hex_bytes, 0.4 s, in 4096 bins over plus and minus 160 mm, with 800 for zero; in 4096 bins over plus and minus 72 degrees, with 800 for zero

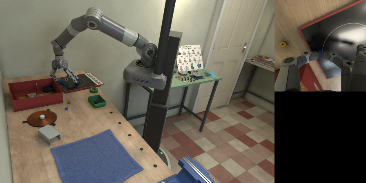R -499 705 1418, 3 100 0, 97 -3 22, 6, tips 0 -17 158, 30 117 163, 0 13 160, -30 111 168. Base. Camera 1615, 5 46 89, 99 -12 0

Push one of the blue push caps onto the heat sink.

7FF7FE79A800800800FFF800800800800800800800800800800800800800800800
